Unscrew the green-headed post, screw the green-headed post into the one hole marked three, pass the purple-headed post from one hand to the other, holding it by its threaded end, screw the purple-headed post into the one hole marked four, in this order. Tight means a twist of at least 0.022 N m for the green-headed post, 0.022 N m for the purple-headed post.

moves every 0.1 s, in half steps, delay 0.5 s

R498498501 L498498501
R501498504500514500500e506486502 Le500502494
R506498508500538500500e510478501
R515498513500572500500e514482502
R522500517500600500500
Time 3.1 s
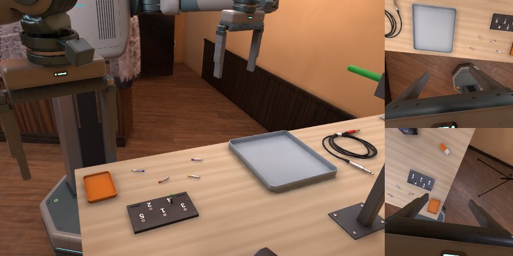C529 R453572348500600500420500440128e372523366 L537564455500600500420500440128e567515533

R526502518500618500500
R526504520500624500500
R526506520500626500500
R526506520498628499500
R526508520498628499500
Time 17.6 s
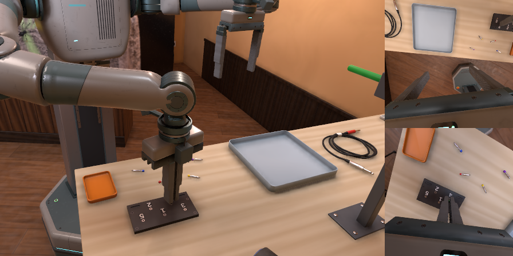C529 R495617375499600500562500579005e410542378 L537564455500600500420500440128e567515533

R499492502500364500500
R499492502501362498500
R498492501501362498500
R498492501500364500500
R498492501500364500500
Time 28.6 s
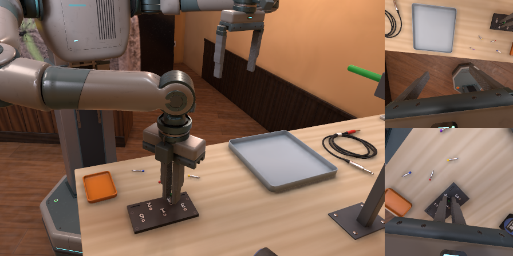C529 R495616375500600500570500428014e410547379 L537564455500600500420500440128e567515533

R498498501500362500500
R498498501500364500500
R498496501500364500500
R498496501501364498500
R498494501502364499500
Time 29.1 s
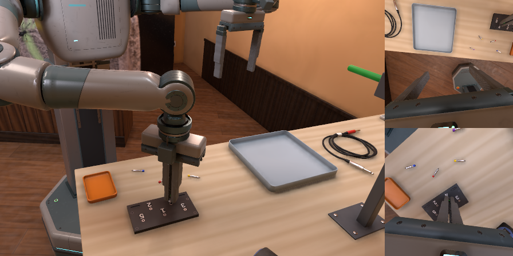C529 R495616375500600500599500487005e410545378 L537564455500600500420500440128e567515533

R498494501500362500500
R498494501500362500500
R498494501500364500500
R498494501502364501500
R498494501500364500500
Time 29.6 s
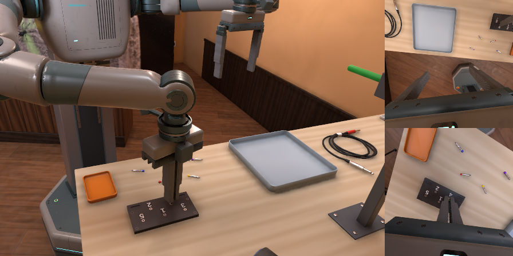C529 R495616375500600500560500580005e410542378 L537564455500600500420500440128e567515533

R498494501500364500500
R498494501500364500500
R498494501502364501500
R498494501502364501500
R498494501500364500500
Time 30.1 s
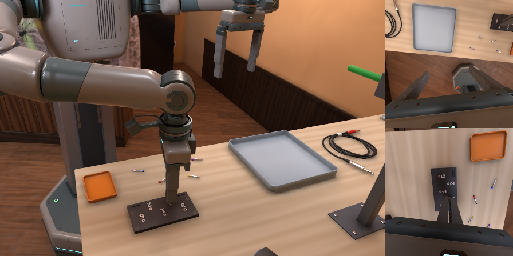C529 R495616375500600500450500587005e410540377 L537564455500600500420500440128e567515533

R498494501500362500500
R498494501500362500500
R498494501500364500500
R498494501500364500500
R498494501500364500500
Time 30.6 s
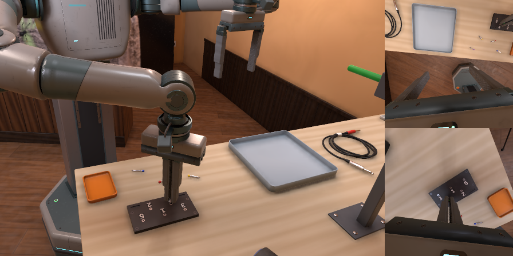C529 R495616375500600500400500499005e410538377 L537564455500600500420500440128e567515533

R498494501500392500500
R498494501500438500500
hold
hold
hold
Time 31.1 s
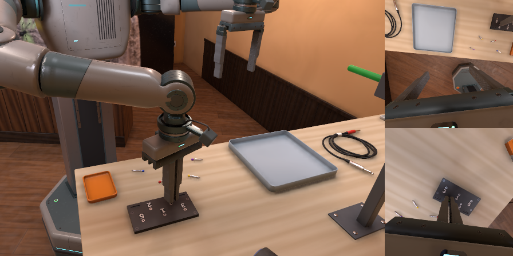C529 R495616375500600500443500418005e411537377 L537564455500600500420500440128e567515533

R498498501
hold
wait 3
R498496501500546500510
R498494501500594500509
R498496501500628500500
